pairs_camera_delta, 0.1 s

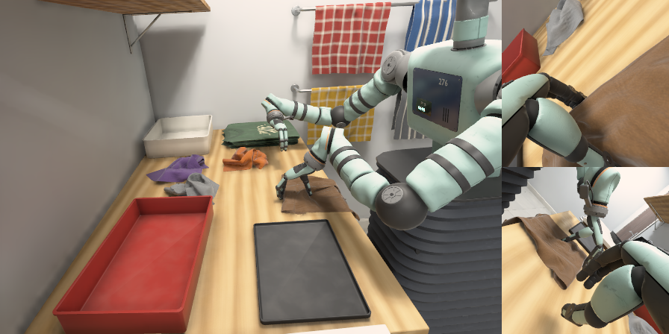R 119 -71 1080, 8 100 6, 6 5 -100, 30, tips 13 18 104, 18 61 105, 4 60 105. L 133 83 896, 5 88 48, 100 -6 1, 77, tips 13 10 103, 17 -81 107, 3 -80 105. Base. Camera 1258, -5 -90 -43

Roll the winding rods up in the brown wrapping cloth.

R: position x=+0 y=+0 z=+0 grip=-1 thumb thumb_x=+0 thumb_y=+0 thumb_z=+0 index index_x=+0 index_y=+1 index_z=+0 | L: position x=-2 y=+1 z=+1 rotation rx=+0.0 ry=+0.1 rz=+0.3 grip=-16 thumb thumb_x=+0 thumb_y=-15 thumb_z=+3 index index_x=+0 index_y=+3 index_z=+0 middle middle_x=+0 middle_y=+4 middle_z=+0 | base forward=+0 left=+0 turn_left=+0.0
